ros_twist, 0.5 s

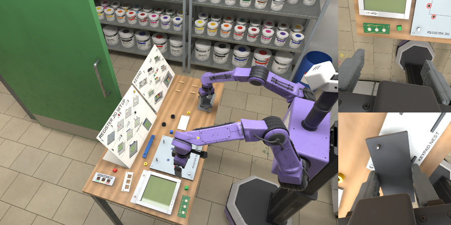R 609 -263 65, 0 0 -100, -74 -67 0, 53. L 527 369 316, 0 0 -100, 0 -100 0, 94. Base. Camera 346 833 1321, 28 -56 -78, -91 -40 -4

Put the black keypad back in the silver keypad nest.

right_twist: {linear: {x: 0.006, y: -0.084, z: -0.054}, angular: {x: 0.00, y: 0.00, z: -0.90}}
right_gripper: {position: 0.043}
left_twist: {linear: {x: 0.000, y: 0.000, z: 0.000}, angular: {x: 0.00, y: 0.00, z: 0.00}}
left_gripper: {position: 0.094}
cmd_vel: {linear: {x: 0.000, y: 0.000}, angular: {z: 0.000}}
